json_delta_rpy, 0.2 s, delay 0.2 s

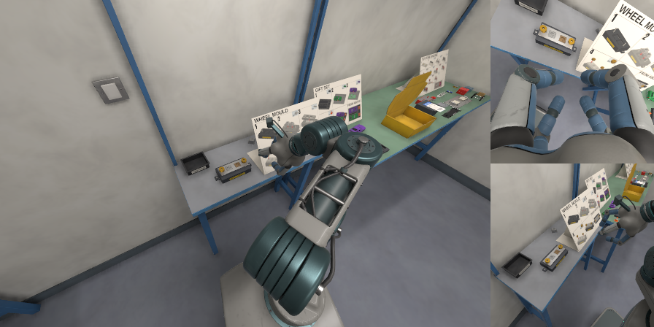R 431 -58 311, 61 10 -79, -7 -98 -17, 43, tips 0 -31 158, 31 0 158, 0 31 158, -31 0 158. Base. Camera 17 145 761, 66 -15 -74, -23 -97 0

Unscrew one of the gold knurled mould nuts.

{"arm": {"position": {"x": 12.2, "y": 14.7, "z": -9.6}, "rotation": {"roll": 4.9, "pitch": 2.5, "yaw": 0.2}}}
